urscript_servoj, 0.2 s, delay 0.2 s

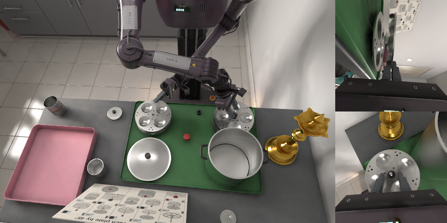R joints 71 0 -98 85 -49 -26 -81, 412 212 129, 21 45 -87, 90 -43 -1, 36. L joints -27 -5 -38 78 -3 30 69, 334 -158 57, 81 -58 0, 0 0 100, 2. Torso joints 820. Base. Camera 896 27 996, -47 -11 -88, -10 99 -7
servoj([1.2407, -0.0058, -1.7035, 1.4851, -0.8622, -0.4520, -1.4180]) # right
rq_move(172) # right
servoj([-0.4681, -0.0908, -0.6552, 1.3667, -0.0474, 0.5210, 1.1964]) # left
rq_move(250) # left
set_torso([0.820])
set_base([0.000, 0.000, 0.0000])

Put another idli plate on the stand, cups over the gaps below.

servoj([1.3355, -0.0339, -1.5718, 1.5731, -1.0818, -0.4702, -1.2031]) # right
rq_move(140) # right
servoj([-0.5924, 0.0701, -0.6213, 1.6758, -0.0571, 0.4160, 1.2605]) # left
rq_move(254) # left
set_base([0.000, 0.000, 0.0003])
